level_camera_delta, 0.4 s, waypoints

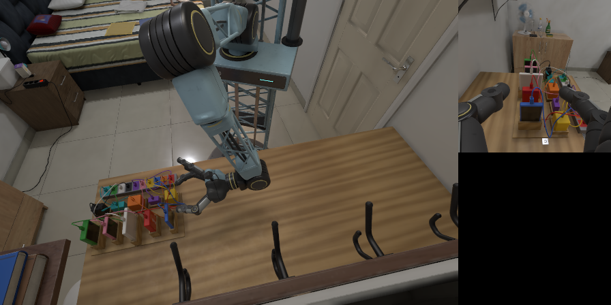R -201 715 335, -96 25 -13, -14 -3 99, 79, tips 0 -53 176, 30 125 157, 0 50 178, -30 125 157. Camera 1016, -3 81 58, 100 4 0

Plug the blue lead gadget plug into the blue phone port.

done
